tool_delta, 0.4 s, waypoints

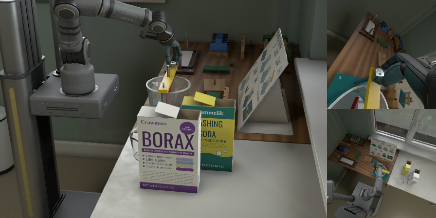R 24 646 1800, 0 100 -1, 57 0 82, 21, tips 14 23 104, 12 57 105, 3 56 104. Base. Camera 821, -1 42 91, 100 1 0

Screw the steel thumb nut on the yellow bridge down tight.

R499501500500501602485t501533484i505475490m501491496 B500500500
